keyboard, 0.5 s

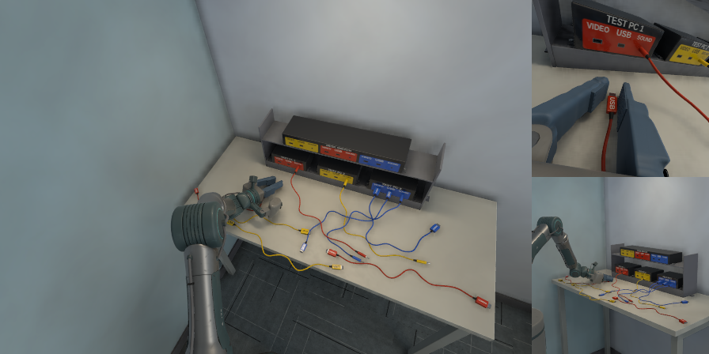R -70 926 721, 70 34 63, 67 0 -74, 20. Base. Camera 945, -10 77 63, 99 13 0

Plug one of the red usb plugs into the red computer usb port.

> a16 r30 s21 z5
